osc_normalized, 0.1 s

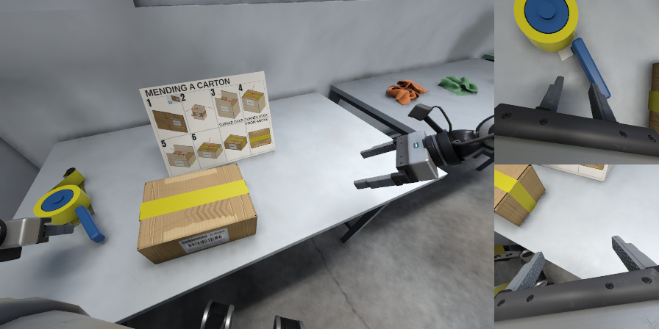R 467 -220 167, 24 62 -74, 93 -36 0, 110. L 212 489 81, 44 16 -88, 34 -94 0, 42. Base. Head 10 46. Camera 120 14 487, 69 12 -72, 18 -98 0

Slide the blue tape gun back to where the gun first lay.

[0.006, 0.012, -0.001, 0.000, 0.001, 0.006, -1.00, -0.019, 0.006, 0.001, -0.001, 0.001, 0.005, 0.24, 0.006, 0.000, -0.003, 0.000, 0.000]
